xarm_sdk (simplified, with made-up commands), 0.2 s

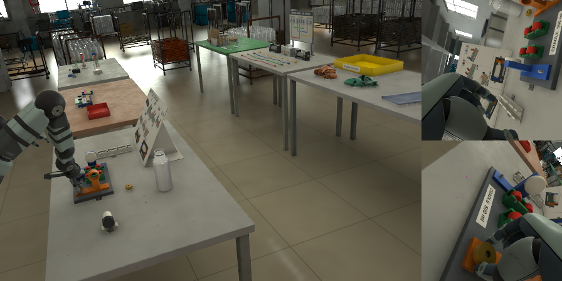R 432 -154 38, 0 1 -100, 83 55 0, 12, tips 8 22 104, 14 56 105, 6 38 52, -9 36 47. L 524 157 173, 47 -5 -88, -43 86 -28, 30, tips 13 -10 105, 13 -68 105, 5 -36 62, -8 -34 55. Base. Camera -423 -1373 794, 78 49 -40, 49 -86 -10
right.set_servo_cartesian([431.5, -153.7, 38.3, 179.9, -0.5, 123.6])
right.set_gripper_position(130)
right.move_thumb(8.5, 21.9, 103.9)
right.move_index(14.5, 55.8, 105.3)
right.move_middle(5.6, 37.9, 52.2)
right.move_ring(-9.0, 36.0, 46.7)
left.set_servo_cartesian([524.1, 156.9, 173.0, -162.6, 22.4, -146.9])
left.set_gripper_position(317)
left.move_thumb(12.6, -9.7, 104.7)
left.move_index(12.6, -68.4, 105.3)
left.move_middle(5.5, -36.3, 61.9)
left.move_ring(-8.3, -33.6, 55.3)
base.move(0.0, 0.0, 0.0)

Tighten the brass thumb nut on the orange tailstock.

right.set_servo_cartesian([433.6, -155.4, 38.8, 180.1, -0.1, 122.3])
right.set_gripper_position(0)
right.move_thumb(19.4, 60.9, 83.9)
right.move_index(19.9, 18.8, 83.9)
right.move_middle(5.6, 37.5, 52.5)
right.move_ring(-9.0, 36.0, 46.6)
left.set_servo_cartesian([524.1, 156.7, 173.0, -162.6, 22.4, -146.9])
left.set_gripper_position(320)
left.move_thumb(12.7, -9.6, 104.7)
left.move_index(12.6, -68.5, 105.3)
left.move_middle(5.5, -36.8, 61.4)
left.move_ring(-8.3, -33.6, 55.4)
base.move(0.0, 0.1, 0.0)
